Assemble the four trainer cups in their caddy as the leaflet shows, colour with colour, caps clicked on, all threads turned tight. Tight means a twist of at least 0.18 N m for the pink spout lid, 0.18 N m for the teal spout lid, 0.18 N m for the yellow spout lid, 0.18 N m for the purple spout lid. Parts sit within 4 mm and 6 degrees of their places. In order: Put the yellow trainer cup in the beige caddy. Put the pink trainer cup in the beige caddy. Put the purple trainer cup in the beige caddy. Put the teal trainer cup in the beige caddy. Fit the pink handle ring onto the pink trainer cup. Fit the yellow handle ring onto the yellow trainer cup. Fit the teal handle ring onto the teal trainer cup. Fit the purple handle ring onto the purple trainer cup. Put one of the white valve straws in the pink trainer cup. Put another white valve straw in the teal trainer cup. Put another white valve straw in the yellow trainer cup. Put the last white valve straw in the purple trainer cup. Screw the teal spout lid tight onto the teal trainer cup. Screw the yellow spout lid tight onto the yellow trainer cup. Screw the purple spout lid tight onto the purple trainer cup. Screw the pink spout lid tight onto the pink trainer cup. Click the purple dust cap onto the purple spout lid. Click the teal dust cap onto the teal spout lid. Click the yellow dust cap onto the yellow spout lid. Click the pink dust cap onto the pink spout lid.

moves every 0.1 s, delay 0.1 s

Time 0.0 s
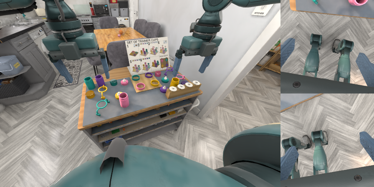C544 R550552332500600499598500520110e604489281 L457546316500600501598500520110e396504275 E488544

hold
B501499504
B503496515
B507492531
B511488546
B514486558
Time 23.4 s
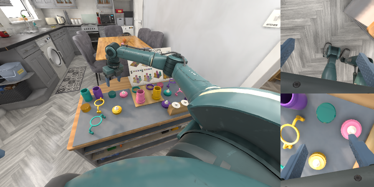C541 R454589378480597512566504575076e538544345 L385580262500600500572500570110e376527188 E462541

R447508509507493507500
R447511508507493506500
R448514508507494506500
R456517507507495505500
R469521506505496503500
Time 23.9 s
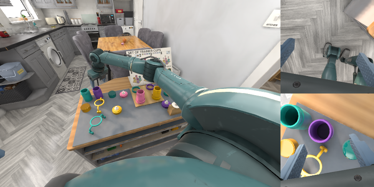C541 R427595382468593520556502583076e515546341 L385580262500600500572500570110e376527188 E462541

R482518504503497502500
R493510502
R499502501501500501500
hold
hold
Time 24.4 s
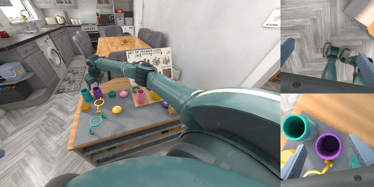C541 R420600383465591522554500584076e507549336 L385580262500600500572500570110e376527188 E462541

R500514500
R500527500
R500533499e497511497
R500528500e497508497
R500519500e497508497
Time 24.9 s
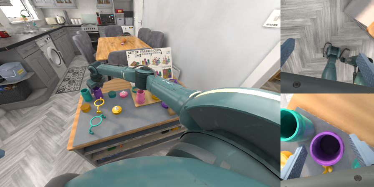C541 R420611383465591523553500585076e506554335 L385580262500600500572500570110e376527188 E462541

R500511500
hold
R500501500
hold
R500500500500500500469
hold
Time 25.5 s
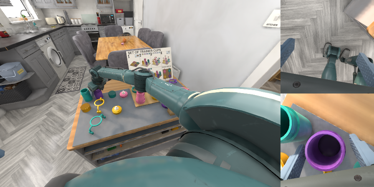C541 R420614383465591522553500585076e505555334 L385579262500600500572500570110e376527188 E462541

hold
hold
hold
hold
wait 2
R501490500
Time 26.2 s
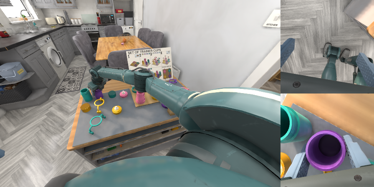C541 R420614383465591522553500585057e505555334 L385579262500600500572500570110e376527188 E462541

R504479501
R515469504500501500500
R529467508500502500500
R541471511499503500500
R548478513499504500500
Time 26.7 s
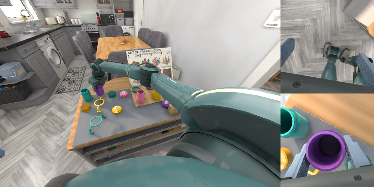C541 R429602385465591524555499583057e518550341 L385579262500600500572500570110e376527188 E462541

R551485514500504500500e550492513
R553490514500504500500
R554494514499504500500
R554496515499504500500
R553498515500503500500
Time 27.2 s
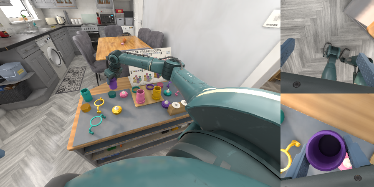C541 R453596392466591526561500580057e539548345 L385580262500600500572500570110e376527188 E462541

R553499515500503499500
R553501515500504499500e539497495
R553502515500504500500e539495493
R553503515500504500500
R554504514499504500500
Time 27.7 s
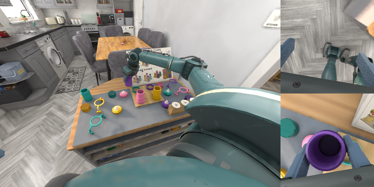C541 R483595400469591528566500575057e565547342 L385579262500600500572500570110e376527188 E462541

R553506514499504500500
R553508515500504500500
R553509515500504500500
R551511514500504500500
R542514511500503499500
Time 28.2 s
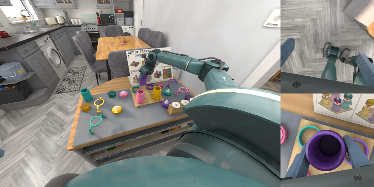C541 R508598407470591529571500571057e577547337 L385579262500600500572500570110e376527188 E462541

R530514508500502499500
R516509505
R506503502500501500500
hold
hold
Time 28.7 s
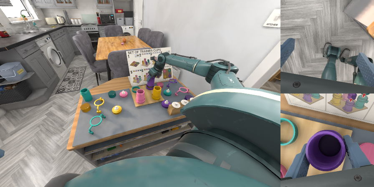C541 R522604410472591530573500568057e583547334 L385579262500600500572500570110e376527188 E462541

R499504499
R499508499
R499511499
R500511500
R500512500
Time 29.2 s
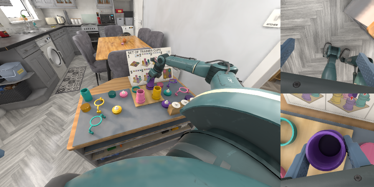C541 R521606410472591530573500568057e582548334 L385579262500600500572500570110e376527188 E462541

R500511500
R500510500
R500507500
R500504500
hold
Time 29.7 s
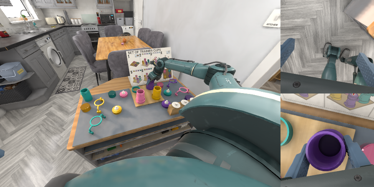C541 R521611410472591530573500568057e582549334 L385579262500600500572500570110e376527188 E462541

R500502500500500500500
hold
hold
R500502500500500500516
hold
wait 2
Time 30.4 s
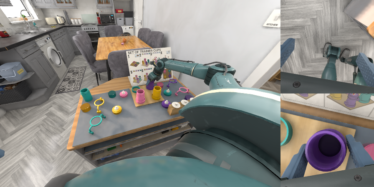C541 R521612410472591531573500568069e582549334 L385579262500600500572500570110e376527188 E462541

R500498500
R500489500e502494499
R500476500e503491499
R497462499e503489499
R490455497500499501500e500488502
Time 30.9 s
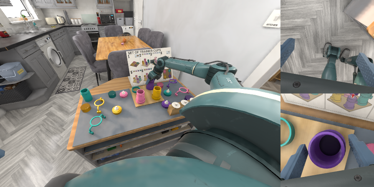C541 R521606410472591531574500568073e583547334 L385580262500600500572500570110e376528188 E462541

R475459493501498501500e495490504
R461468489501498502500e487495508
R450479486501498502500
R447486486502498502500
R445491485502497503500
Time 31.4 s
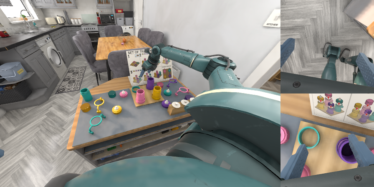C541 R507589406469590531572501570073e578544337 L385579262500600500572500570110e376527188 E462541

R445494485502498503500
R444498485502498503500
R444500485503497503500
R445501485503497503500
R445502485502498503500e465502507
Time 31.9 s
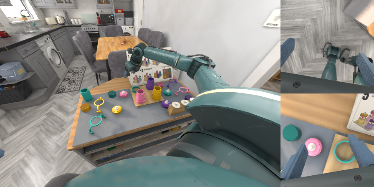C541 R475586398463586534568501573073e560546343 L385579262500600500572500570110e376527188 E462541

R445503485502498503500e462501506
R445504485503498502503e459503504
R445505485503498503500e458504502
R445506485502498503500
R446507485502497503500
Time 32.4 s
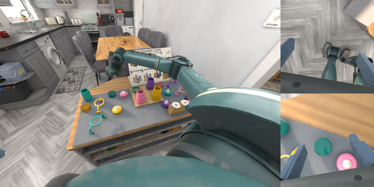C541 R446589390457583536566501575076e538548345 L385580262500600500572500570110e376527188 E462541

R445508485503497503500
R445509485503498502500
R445510485503498502500
R447512486503498503500e453502484
R449513486503498503500
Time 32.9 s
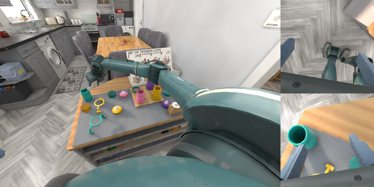C541 R418594382453580538562500578076e514551339 L385580262500600500572500570110e376528188 E462541

R457514489502499503500
R468515491502499502500
R484510497
R495503499
hold
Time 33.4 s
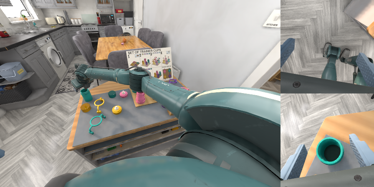C541 R401600378449577539561499580076e500553332 L385579262500600500572500570110e376527188 E462541

hold
hold
hold
R500513500
R500526500
R500533500
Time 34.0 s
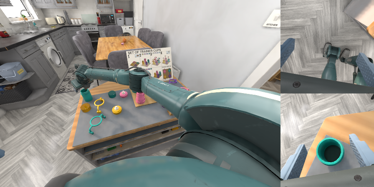C541 R401601378449577539561500580076e500554332 L385579262500600500572500570110e376527188 E462541

R500528500
R500520500
R500511500
hold
R500501500
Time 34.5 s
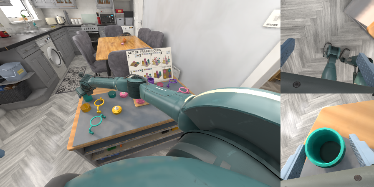C541 R401613378449577539561500580076e498559329 L385579262500600500572500570110e376527188 E462541

R500500500499500500469
hold
R500500500500500500500
hold
hold
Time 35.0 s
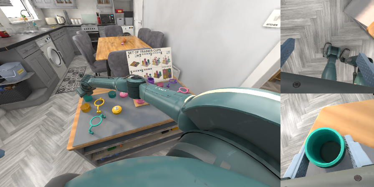C541 R401614378449577539561500580057e498560328 L385579262500600500572500570110e376527188 E462541

hold
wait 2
R502490501
R506480502
R518472505
R533472508e540487527
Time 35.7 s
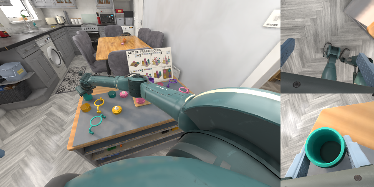C541 R403608378449577539561500580056e503557333 L385580262500600500572500570110e376527188 E462541

R544476512
R549481513
R551486514
R552489514
R553493514
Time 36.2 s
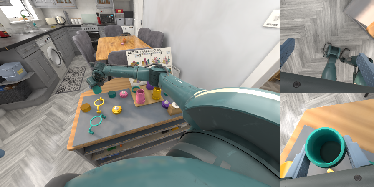C541 R426598384449577539561500579056e530553343 L385579262500600500572500570110e376527188 E462541

R553495514e549493506
R553496515
R553496515
R553499514
R552501514
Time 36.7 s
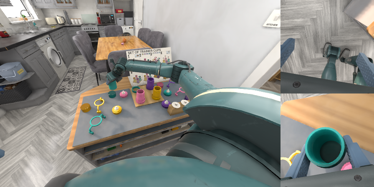C541 R454595392449577539561500580056e555551344 L385579262500600500572500570110e376527188 E462541

R552502514
R552504515
R552507515500499500500
R549511513
R539515511
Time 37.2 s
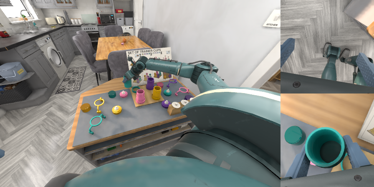C541 R481598399449577538560500580056e575550338 L385579262500600500572500570110e376527188 E462541

R526518508
R513513504
hold
hold
hold
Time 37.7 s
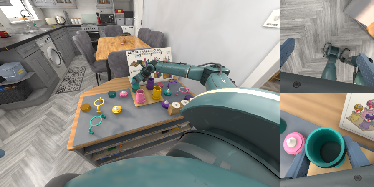C541 R491603402449577538560500580056e578551336 L385579262500600500572500570110e376527188 E462541

R500500500
hold
R500504499
R500508499e499498501
R500511499
R500510500
R500512499
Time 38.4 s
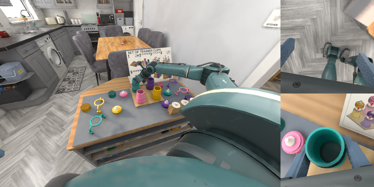C541 R491606401449577538560500580056e578551336 L385579262500600500572500570110e376527188 E462541

R500512500
R500510500
R500507500
hold
R501502500
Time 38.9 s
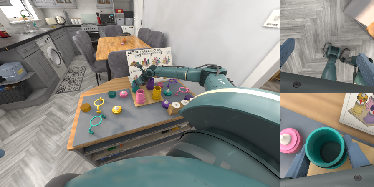C541 R490611401449577538560500580056e577552336 L385579262500600500572500570110e376527188 E462541

hold
hold
R501502500500500499517
hold
R500502500
hold
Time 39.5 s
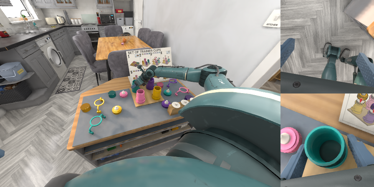C541 R491612401449577538560500580073e577552336 L385579262500600500572500570110e376527188 E462541

R500493500
R500482500
R504469500
R510458499499500498500
R523458498497499495500
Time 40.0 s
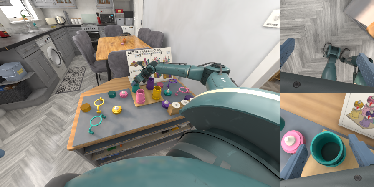C541 R492603401449577538560500580073e579550336 L385579262500600500572500570110e376527188 E462541

R539468496496497492500
R552481495495496490500
R558489494495495489500
R559497493494495488503
R560502493494495488500
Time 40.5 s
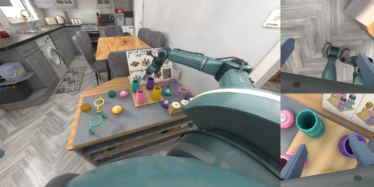C541 R518590398462588528554496584076e591543329 L385579262500600500572500570110e376527188 E462541

R560505494494495488500
R560507494494495488500
R560509494494495489503
R559511494493495489500
R559512494493495489500
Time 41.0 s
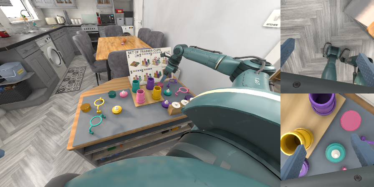C541 R546593395477596517546496589079e598540323 L385579262500600500572500570110e376527188 E462541

R559514493493495489500
R559516493493495489500
R558518494493495489500
R551519495494496490500
R540520496496497492500
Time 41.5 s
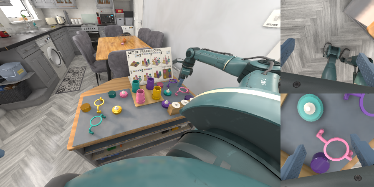C541 R579602392496600502536500593079e601539319 L385579262500600500572500570110e376527188 E462541

R526515497497498495500
R512508499
R502502500
hold
hold
